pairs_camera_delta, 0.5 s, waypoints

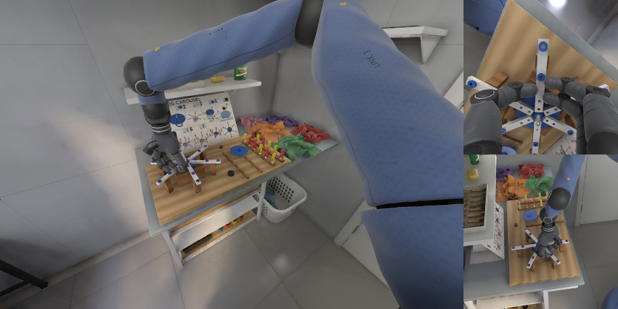R -236 64 626, -1 81 59, -88 -29 37, 9, tips 0 -17 159, 15 14 160, -15 14 160. Base. Head -10 35. Camera 515, 0 -82 -58

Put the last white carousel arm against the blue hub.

position x=+0 y=+3 z=+2 rotation rx=+0.0 ry=+0.0 rz=+0.1 grip=-9 thumb thumb_x=+0 thumb_y=+5 thumb_z=-3 index index_x=+0 index_y=-3 index_z=-2 middle middle_x=+0 middle_y=-3 middle_z=-1 | base forward=+0 left=+0 turn_left=+0.0 | head pan=+0.1 tilt=+0.1
